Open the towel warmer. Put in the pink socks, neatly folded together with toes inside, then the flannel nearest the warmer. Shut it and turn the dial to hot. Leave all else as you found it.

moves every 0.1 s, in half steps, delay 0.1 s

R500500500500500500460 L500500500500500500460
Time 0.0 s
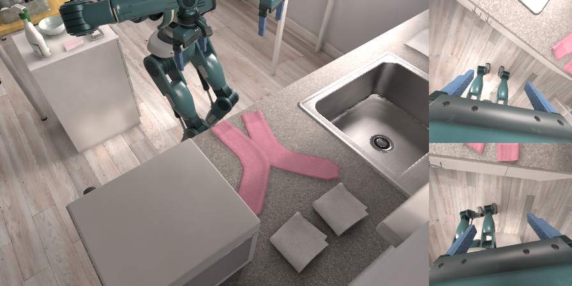C552 R480666467501600500441500419110e406619453 L547662506500600500442500418110e575626574

R500500500500500500460 L511506496498500498460e501494504
R500500500500500500460 L528516491497500493460e502488511
R500500500500500500460 L556534482492500486460e507494518
R500500500500500500460 L584550473487502481460e513512519
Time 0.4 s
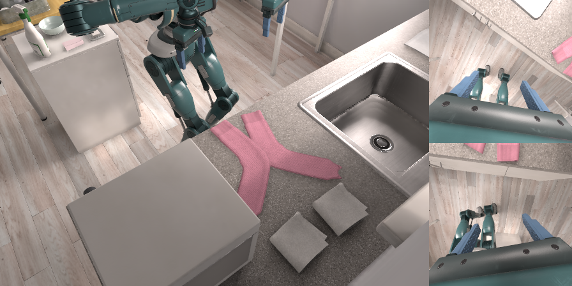C552 R480666467501600500441500419087e406619453 L551664505503600498442501418086e575625575

R500500500500500500460 L604562467484502477461e515524517
R502500500500500500465 L613566462482502474500e516538513
R500500500 L613566462483502472500e514544511
L611562464483502472500
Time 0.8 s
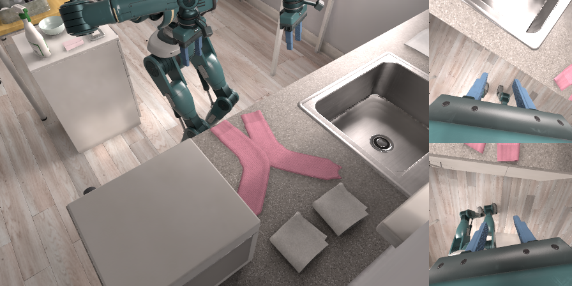C552 R480666467501600500441500419051e406619453 L573677498520597487441501419050e578630578

L591550470486500477500
L565536480489500484500
L537520489
L515508495
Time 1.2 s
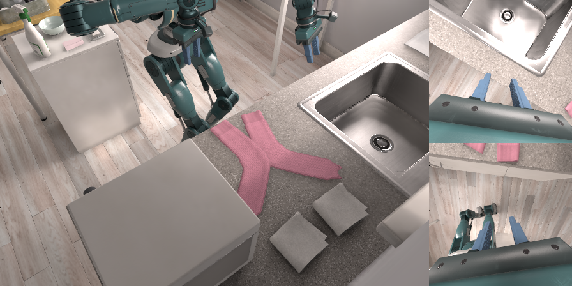C552 R480666467501600500441500419038e406620453 L590687493534592479441503419043e579637579

hold
hold
hold
B502499497
B506498488
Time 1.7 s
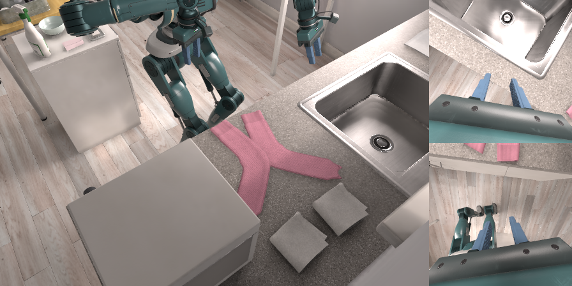C552 R480666467501600500441500419038e406620453 L591687492534592478441503419043e579638579

B513496476
B520494463
B526492452
B531490442
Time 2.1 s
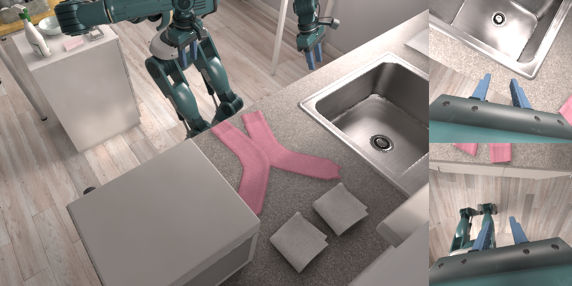C552 R476666462501600500436500423038e402619453 L589687481532592476436502423043e583638568

B535488434
B538486428
B540485424
B541485421
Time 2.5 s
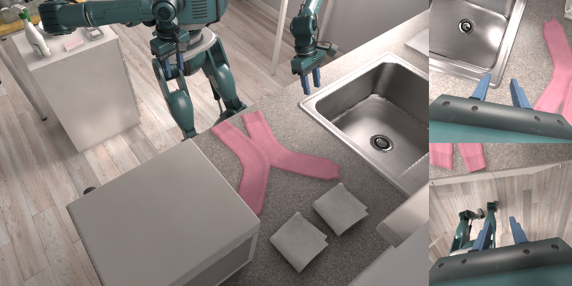C552 R464666449501600500423500436038e389620454 L578687446527592471423503436043e588638533

B541485420
B540485422
B539486425
B537487430
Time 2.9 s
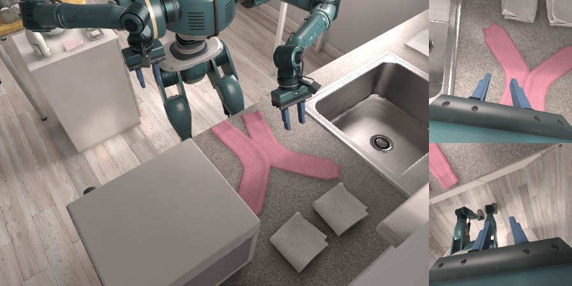C552 R446666437501600500410501456038e374620460 L556687408520592465410503456043e586638490

B533489438
L500500502498500500500 B527491448
L500498502 B521493459
B516495469
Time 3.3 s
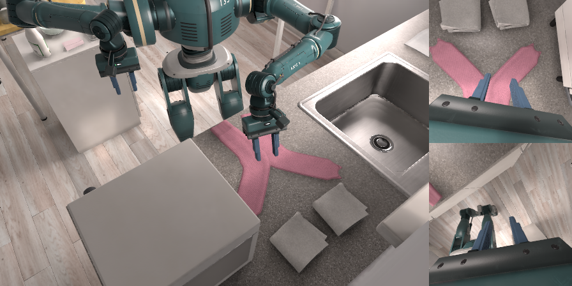C552 R429666430501600500404501473038e363620466 L532687381513592462404503473043e577638456

B510497481
hold
hold
hold
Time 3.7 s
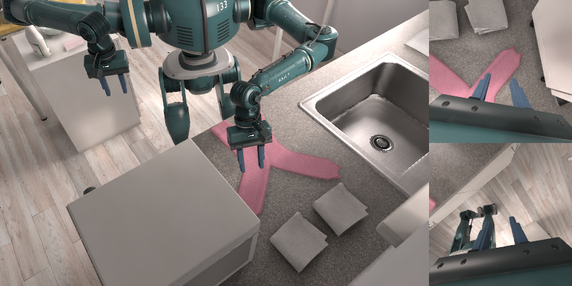C552 R424666429501600500402501479038e360620469 L523687373511591461402503479043e573638446

hold
hold
hold
R500500500500502500500
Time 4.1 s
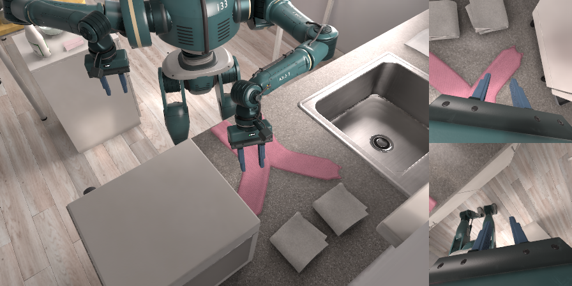C552 R424666429501600499402500479038e360619469 L523687374511591461402503479043e573638446

R499500496498504498500
R498498491497508495500
R494498487495512495500e494506511
R493498482495514493500e495502513
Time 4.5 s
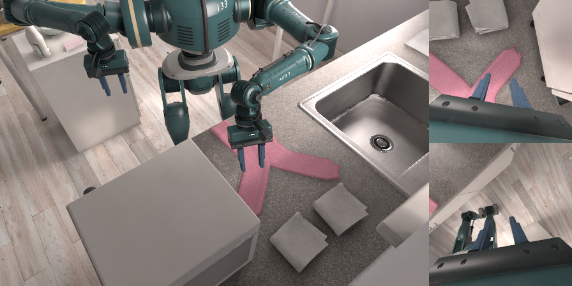C552 R424666429502600498402502482038e359621469 L523687374511591461402503479043e573638446

R494498478494518491500e493510513
R494498477492522488500e492518513
R491498472492524486500e489520516
R490498468491526484500e489524516
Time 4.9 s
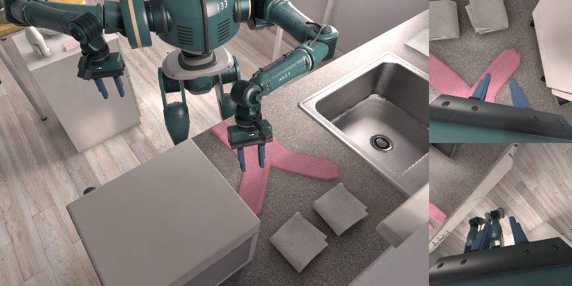C552 R422666424508599493400508495038e358623472 L523687374511591461402503479043e573638446

R492498466491528484500e490526512
R493498462491530482500e490532508
R493500460492530480500e493532507
R494500456492530478500e493534505
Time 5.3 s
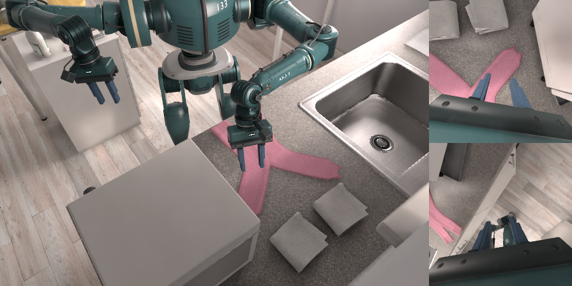C552 R420665417518597485403520514038e356628474 L523687374511591461402502479043e573638446

R496498455492530478500e494534501
R499498451492530478500e494536497
R503498450492530478500e495536493
R506498448494528477500e499534486
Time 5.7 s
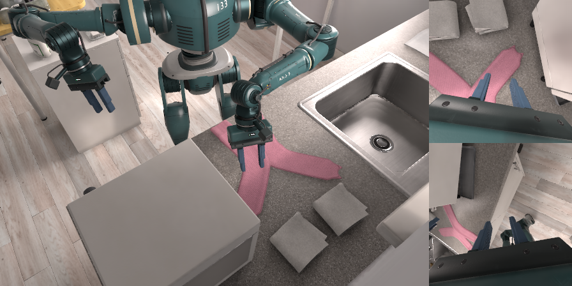C552 R419665407529592474413537533038e354636475 L523687374511591461402502479043e573637446

R510498447494526477500e499530482
R514498448494524478500e504528478
R518494448494522480500e507526475
R522492447494520480500
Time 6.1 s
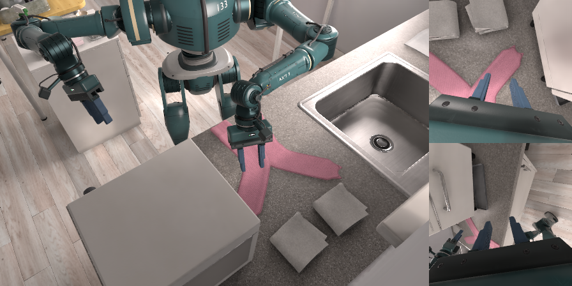C552 R421665396538585464428552547038e355643471 L523687374511591461402503479043e573638446

R524492448493518482500e511526463
R526490450495516485500
R525484452494516487500
R525486454494514487500e512502468
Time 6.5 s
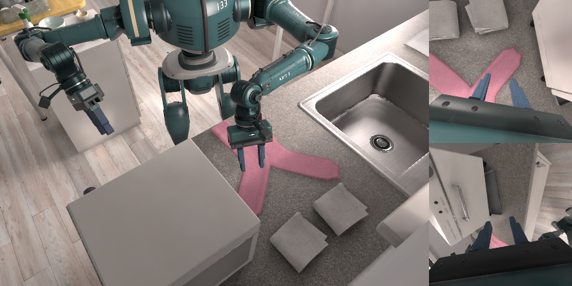C552 R426663385543579455442562553038e357649463 L523687374511591461402503479043e573637446

R525484456494514489500
R522480459494512491500e506474479
R523484464495510493500e504450489 Le500498502
R516482466493510495500e504454491 Le500502500
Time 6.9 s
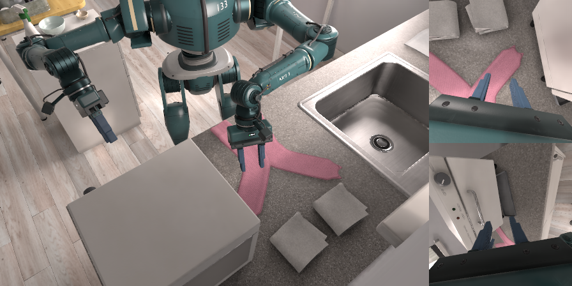C552 R431660376544573448453568556038e361649456 L523687374511591461402503479043e573638446

R514482470493510495500e508474487
R513484474495508495500e511482486
R512484478494506497500e511484484
R510484481494506499500e508488487
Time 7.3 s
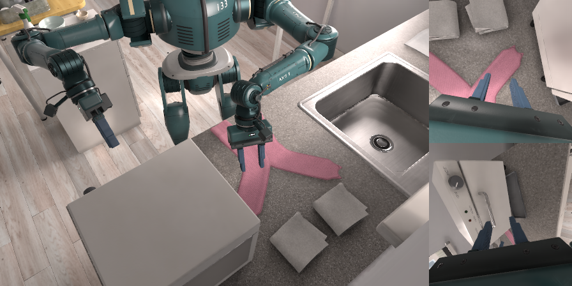C552 R434656370543569442459572556038e362642453 L523687374511591461402503479043e573638446

R507488485496506499500e506490491
R504492489e505488493
R501494492498502500500
R501496496
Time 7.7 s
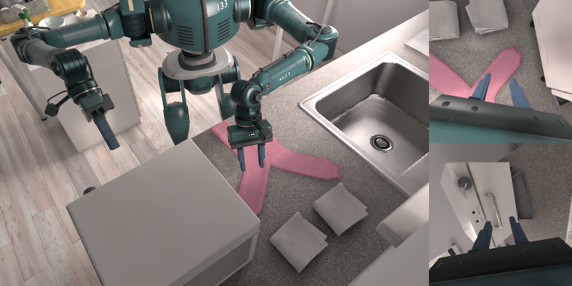C552 R436654366541568439462574556038e363639451 L523687374511591461402503479043e573638446

hold
hold
R505508493
R513516484
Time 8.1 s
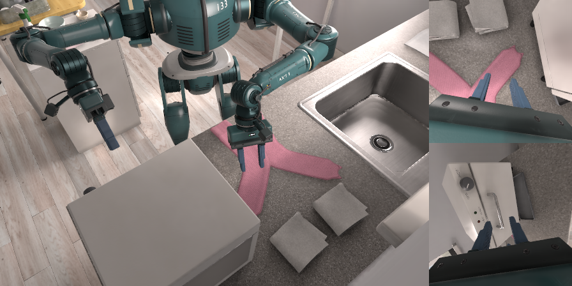C552 R436653366541567438462574556038e364639451 L523687374511591461402503479043e573638446

R522528470
R530536459
R533544453500500498500
R531542455
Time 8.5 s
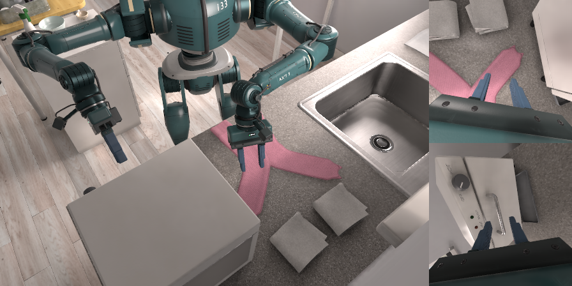C552 R441660359541567439462574556038e367640446 L523687374511591461402503479043e573638446

R525536464
R519528473
R512518482
R506510491
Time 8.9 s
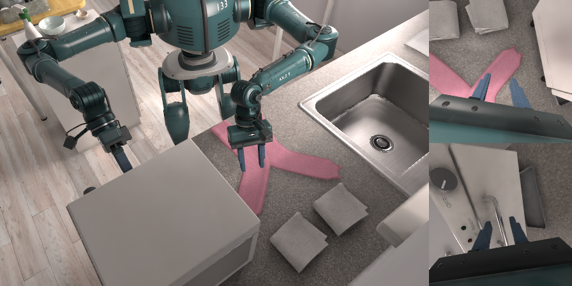C552 R446667352542567439463574556038e372641440 L523687374511591461402503479043e573638446

R503504496
hold
hold
R500500500500500500470
hold
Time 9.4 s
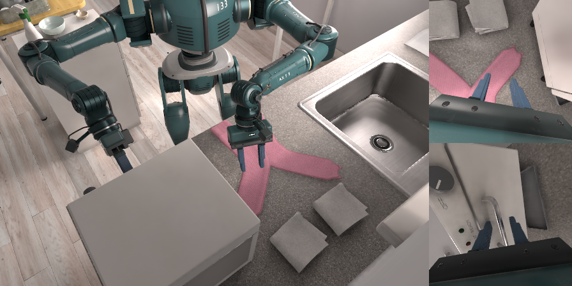C552 R447668351542567439463574556038e373642439 L523687374511591461402503479043e573638446

hold
hold
hold
hold
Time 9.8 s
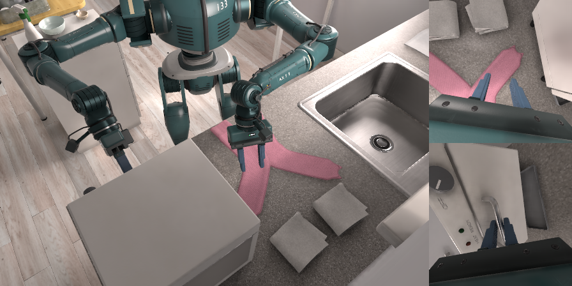C552 R447668351542567439463574556011e373642439 L523687374511591461402503479043e573638446

hold
hold
R500498498500502500497
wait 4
R498498502
R495500507
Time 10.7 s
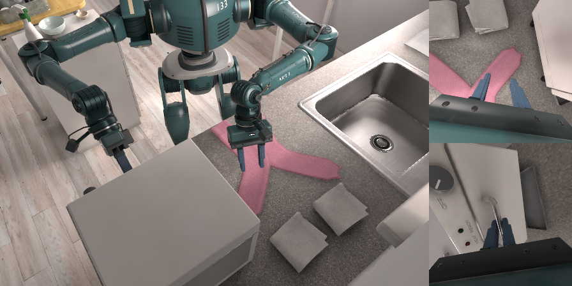C552 R447668351541567439462574556010e373642438 L523687374511591461402503479043e573638446

R486504518504502501500
R480510531507500503500
R471520543511500506500
R466530549513502507506
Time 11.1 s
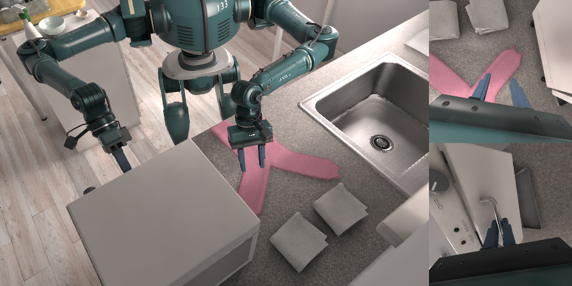C552 R444669355540569440461572557010e371642440 L524687374511591461402503479043e573638446

R466540553517502509500
R466548551519502510520
R474550542517500507500
R478542532513500507500
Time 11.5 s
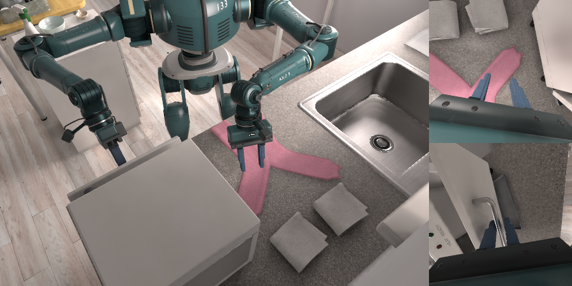C552 R437677365535578447457563565023e366643447 L523687374511591461402503479043e573638446

R486528520
R494512511504500503500
R494494509504500503500e499490504
R489476514507500505500
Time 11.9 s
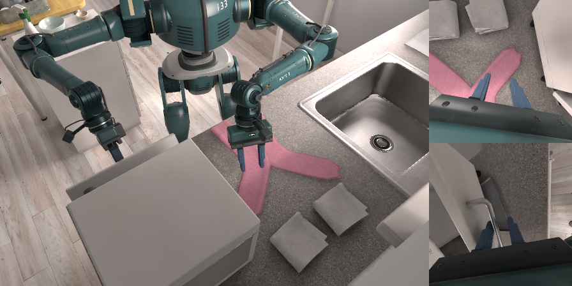C552 R434682369533581452455558568030e364644449 L523687374511591461402503479043e573638446

R481456525511500508500
R478442528513500508500
R489434514511500508500
R505434493509500506500
